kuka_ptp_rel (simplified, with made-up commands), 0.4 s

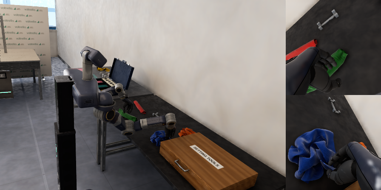R joints -23 52 51 72 -3 -96 -71, 591 -146 913, 0 0 -100, 62 79 0, 11, tips 15 33 124, 21 57 126, 4 60 126, -12 58 122, -28 65 110. L joints 72 50 -73 112 43 -92 29, 443 292 942, -17 -5 -98, -98 -10 17, 33, tips 15 -23 125, 21 -71 126, 4 -71 125, -13 -71 122, -28 -73 110. Torso joints 597. Base. Camera -288 -1385 1799, 43 83 -35, 90 -43 8

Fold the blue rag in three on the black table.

R: GRIP(0.0)
R: SET_thumb({thumb_x 0.2, thumb_y 5.7, thumb_z 0.0})
R: SET_index({index_x 0.1, index_y -7.3, index_z -0.7})
R: SET_middle({middle_x 0.0, middle_y -7.4, middle_z 0.2})
R: SET_ring({ring_x 0.0, ring_y -7.2, ring_z 0.1})
R: SET_little({little_x -0.2, little_y -7.3, little_z 0.0})
L: GRIP(32.9)
